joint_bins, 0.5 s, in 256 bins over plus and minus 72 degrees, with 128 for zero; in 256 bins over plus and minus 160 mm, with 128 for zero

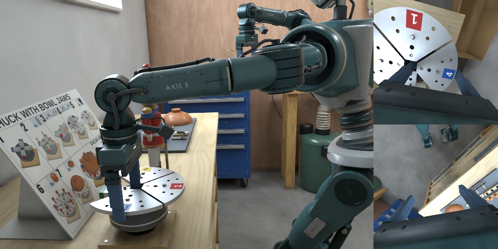R joints 115 34 -91 104 -66 98 -108, 402 -108 283, 0 0 -100, 0 100 0, 110. L joints 80 102 -87 61 96 -85 -10, 217 746 108, 0 -1 -100, -51 86 -1, 98. Torso joints 415. Base. Camera -229 1108 403, 60 -75 -26, -79 -61 -6

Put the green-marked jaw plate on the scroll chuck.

129 128 129 127 129 129 128 255 128 130 138 131 123 119 129 237 122 128 128 128
